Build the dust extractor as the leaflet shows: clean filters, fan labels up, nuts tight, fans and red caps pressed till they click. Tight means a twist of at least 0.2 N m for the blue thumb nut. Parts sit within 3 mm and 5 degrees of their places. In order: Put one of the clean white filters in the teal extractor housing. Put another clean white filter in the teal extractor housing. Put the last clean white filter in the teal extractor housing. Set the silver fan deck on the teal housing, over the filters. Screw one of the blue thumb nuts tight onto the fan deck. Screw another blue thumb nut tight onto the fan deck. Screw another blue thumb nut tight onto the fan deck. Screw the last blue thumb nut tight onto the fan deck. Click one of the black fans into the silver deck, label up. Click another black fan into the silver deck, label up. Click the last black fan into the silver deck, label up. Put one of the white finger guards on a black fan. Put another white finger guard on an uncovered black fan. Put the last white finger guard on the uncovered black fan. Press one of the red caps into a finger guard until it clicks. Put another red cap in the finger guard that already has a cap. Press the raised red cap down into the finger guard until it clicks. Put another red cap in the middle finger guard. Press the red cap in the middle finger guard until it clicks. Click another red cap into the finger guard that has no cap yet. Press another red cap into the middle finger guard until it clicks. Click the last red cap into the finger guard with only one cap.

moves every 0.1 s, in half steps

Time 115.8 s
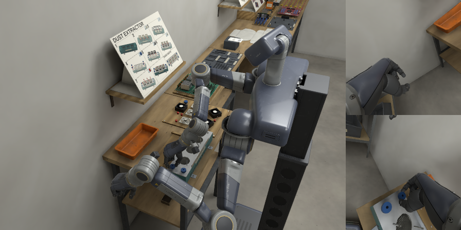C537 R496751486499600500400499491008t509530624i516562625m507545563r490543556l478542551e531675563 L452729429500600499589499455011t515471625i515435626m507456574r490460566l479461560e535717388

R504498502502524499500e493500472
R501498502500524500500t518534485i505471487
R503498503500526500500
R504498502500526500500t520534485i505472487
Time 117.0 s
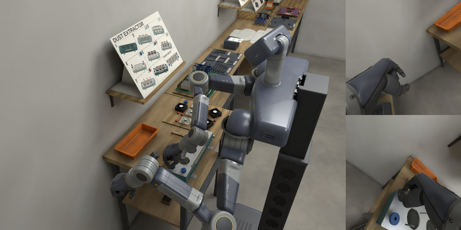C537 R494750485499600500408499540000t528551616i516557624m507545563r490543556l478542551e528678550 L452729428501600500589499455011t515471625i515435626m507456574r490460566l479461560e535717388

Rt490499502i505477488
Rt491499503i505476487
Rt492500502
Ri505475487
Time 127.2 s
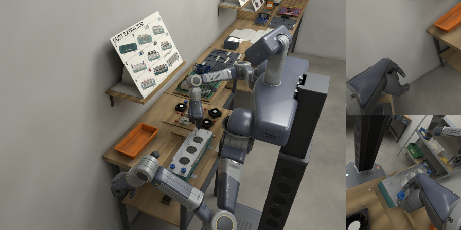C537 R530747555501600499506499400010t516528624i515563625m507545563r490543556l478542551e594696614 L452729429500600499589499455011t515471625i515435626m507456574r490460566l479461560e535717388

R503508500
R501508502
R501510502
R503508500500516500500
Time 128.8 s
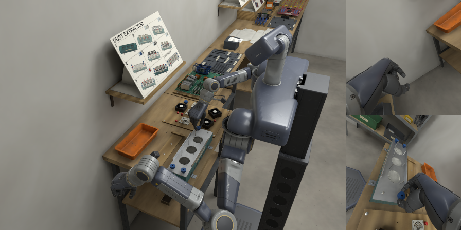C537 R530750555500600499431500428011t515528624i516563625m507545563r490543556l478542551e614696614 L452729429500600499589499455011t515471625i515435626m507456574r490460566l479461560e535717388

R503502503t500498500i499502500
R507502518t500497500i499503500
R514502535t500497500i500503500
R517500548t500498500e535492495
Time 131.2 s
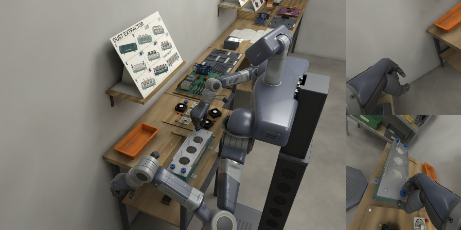C537 R532750558500600500431500428020t515525624i515576626m506543570r490541563l478540557e618695613 L452729428500600499589499455011t515471625i515435626m507456574r490460566l479461560e535717388

R511502554i500493499m500500502e529496494
R526502522i501490499r500500501l501499501e533498493
R534500485i501491499e526498494
R530498455i501494499e507498499
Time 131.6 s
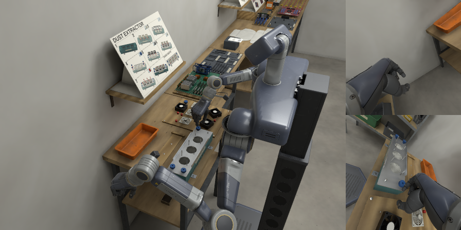C537 R535751564499600501430500429016t514524624i515567625m506543572r490540564l479539558e624695612 L452729429500600499589499454011t515471625i515435626m507456574r490460566l479461560e535717388

R520500437i501499500
R495502453i500507502
R475500482i499507502
R472500516i499505501m500500501r500500501
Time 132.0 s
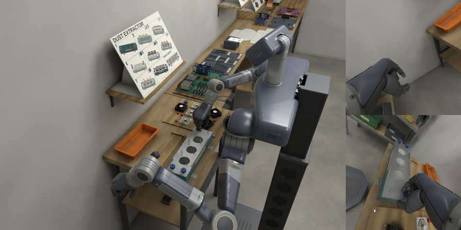C537 R535751555500600500431500428015t515525624i516566625m506543572r490540564l479539558e619695613 L452729428500600499589499455011t515471625i515435626m507456574r490460566l479461560e535717388

R479500541l500500501
R495500556
R512500552t500499500
R528500521i501489499e531492493
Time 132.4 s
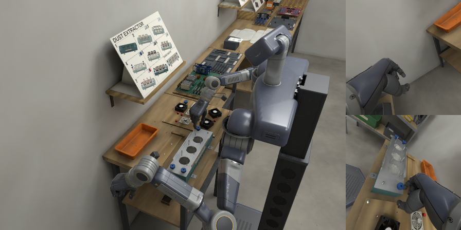C537 R532750562500600500430500428021t515525624i514578626m506543573r490540565l479539559e621696612 L452729428500600499589499455011t515471625i515435626m507456574r490460566l479461560e535717388

R534500485i501490498e522492495
R528500456i501494499e507496499
R519500438e485500504
R496500454i499506502
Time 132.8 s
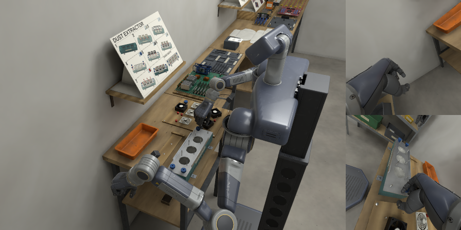C537 R538751557500600500430500428014t514524624i516563624m506543573r490540565l479539559e623695612 L452729429500600499589499454011t515471625i515435626m507456574r490460566l479461560e535717388

R473500480i499506501
R466500500i500504501m500500501r500500501
R468498505i500504500
R483496504
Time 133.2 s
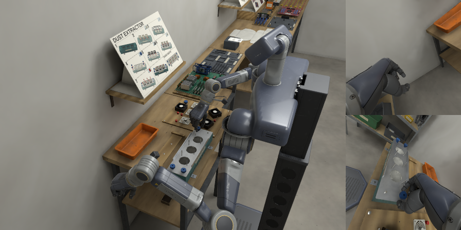C537 R531751555500600500430500428017t514524624i516569625m506543574r490540566l479539559e614696614 L452729429500600499589499455011t515471625i515435626m507456574r490460566l479461560e535717388

hold
hold
hold
R507502521500486500500
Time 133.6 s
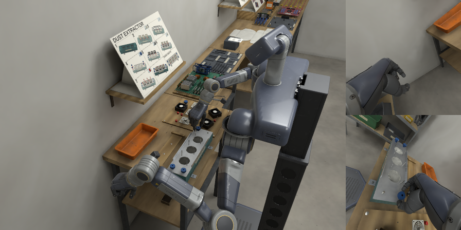C537 R530750555500600500430500428018t514524624i515570625m506544574r490540566l479539559e614696614 L452729429500600499589499455011t515471625i515435626m507456574r490460566l479461560e535717388

R508504540500474500500
R505502550498470501500
R504502549500468500500i500494500
R515502524500468500500i501491500e491496502
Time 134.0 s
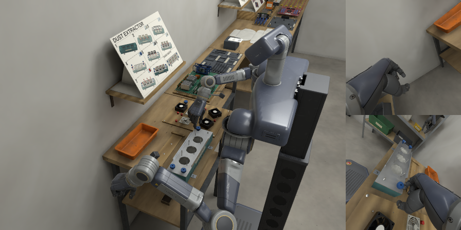C537 R531751563500600500445500417021t514524624i514576626m506544574r490540566l479539559e615697613 L452729429500600499589499455011t515471625i515435626m507456574r490460566l479461560e535717388

R528500493500468500500i501493500
R534498469500468500500i501497500
R531500453500468500500
R508502457500476500500i499508501
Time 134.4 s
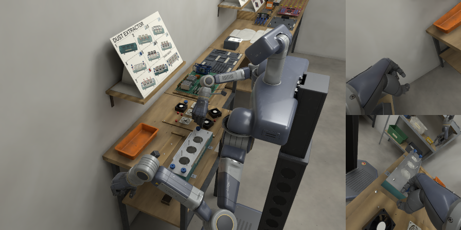C537 R536751562499600499466499406014t514524624i516561624m506543574r490540566l479539559e614697613 L452729429500600499589499454011t515471625i515435626m507456574r490460566l479461560e535717388

R482502476502486499500i499507501
R467500501500492497500i499503500
R461498525e464496504
R468500542e481494502
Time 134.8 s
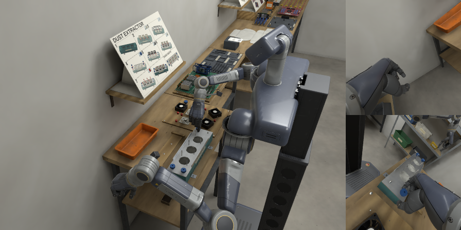C537 R531751559501600499477499403022t514524624i515578626m506544574r490540566l479539559e604697614 L452729428500600499589499455011t515471625i515435626m507456574r490460566l479461560e535717388

R484500550501502502500i500491499e498496501
R513500531i501488499e521498501
R538500502i501490499e536500499
R548500473i501495499e534500498
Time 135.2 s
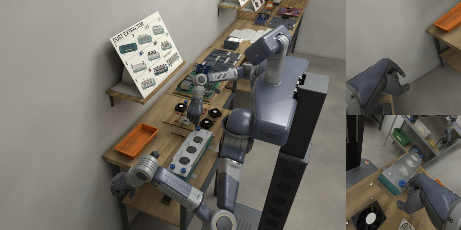C537 R531751565499600500475500403016t514524624i515566625m506543574r490540566l479539559e608696614 L452729429500600499589499454011t515471625i515435626m507456574r490460566l479461560e535717388

R546500455e524502498
R517502458i500508502e497504500
R486502473i499507502e473502502
R467500498
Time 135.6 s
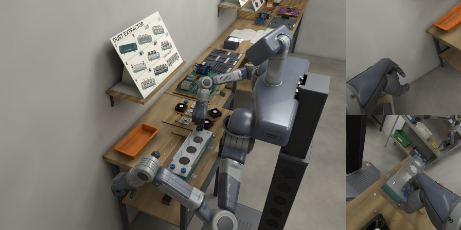C537 R535751557500600500476500403017t514524624i516567625m506544574r490540566l479539559e608697614 L452729429500600499589500455011t515471625i515435626m507456574r490460566l479461560e535717388

R461500525i499503500
R466500544
R484502550i500492499
R513502531i501489499
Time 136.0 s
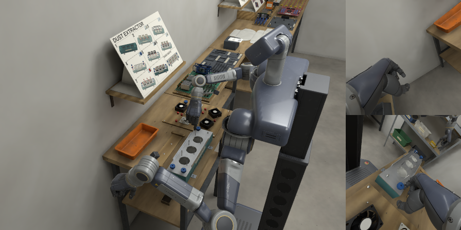C537 R528751563500600499476499403022t514524624i514578626m506544574r490540566l479539559e604697614 L452729428500600499589499455011t515471625i515435626m507456574r490460566l479461560e535717388

R540500501i501491499e534496500
R548498473e534494500
R548500455e524500498
R518502456i499508502e500504500
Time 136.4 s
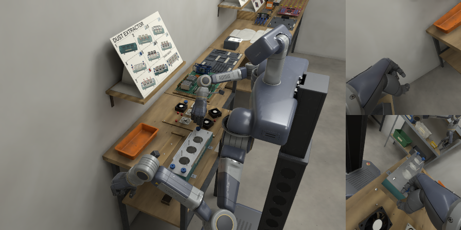C537 R536751561500600499475499403014t514523624i516561624m506544574r490540566l479539559e611696614 L452729429500600499589499454011t515471625i515435626m507456574r490460566l479461560e535717388

R486500473i499508501
R466500500i500505501
R461500525
R462498545i498504501
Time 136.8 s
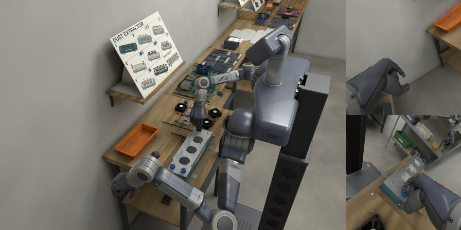C537 R532751558501600499477499403020t514524624i518575626m506544574r490540566l479539559e605697614 L453729429500600499589500454011t515471625i515435626m507456574r490460566l479461560e535717388

R472500554i498496499
R505502535i498486498e520492502
R538502505i500487498e534494500
R551498476i500491499e536496499
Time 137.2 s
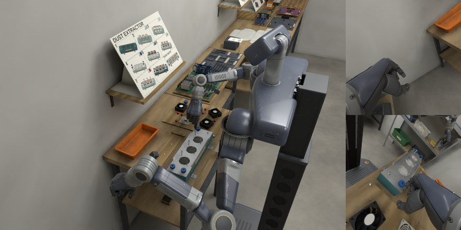C537 R529751565499600500474499403019t514524624i514572625m506543574r490540566l479539559e607697614 L451729429501600499589499455011t515471625i515435626m507456574r490460566l479461560e535717388

R554500455i501493499
R540502448
R495502465i498510503
R469500479i499507502
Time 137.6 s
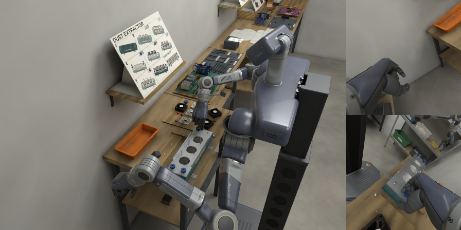C537 R535751557500600500475500403015t514524624i515564624m506544574r490540566l479539559e608697614 L453729428500600499589500455011t515471625i515435626m507456574r490460566l479461560e535717388

R464498488i500505501
R478498495i500504500
hold
Ri500501500
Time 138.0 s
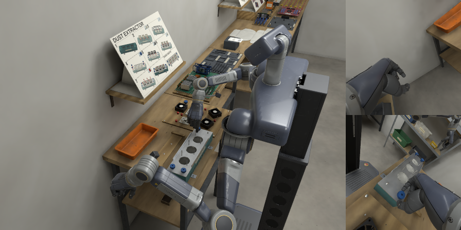C537 R530751555500600500476500403018t514524624i515570625m506544574r490540566l479539559e603697614 L452729429501600499589499454011t515471625i515435626m507456574r490460566l479461560e535717388

hold
hold
hold
R501500502
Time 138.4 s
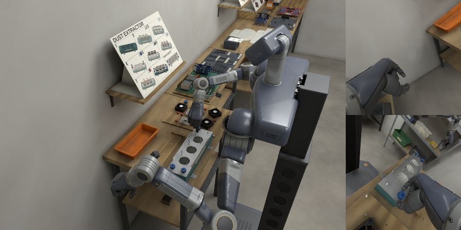C537 R530751555500600500476500403018t514524624i515570625m506544574r490540566l479539559e603697614 L452729429500600499589499455011t515471625i515435626m507456574r490460566l479461560e535717388

hold
hold
hold
Rt501504500i500495500
R503498500
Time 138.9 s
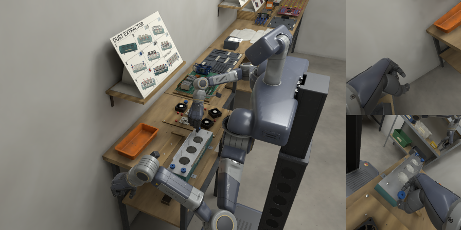C537 R530751556500600500476500403017t515524624i515569625m506544574r490540566l479539559e603697614 L452729429500600499589499455011t515471625i515435626m507456574r490460566l479461560e535717388

Ri500495500
Rt500503501i500495500
Ri499500500
Rt500503500
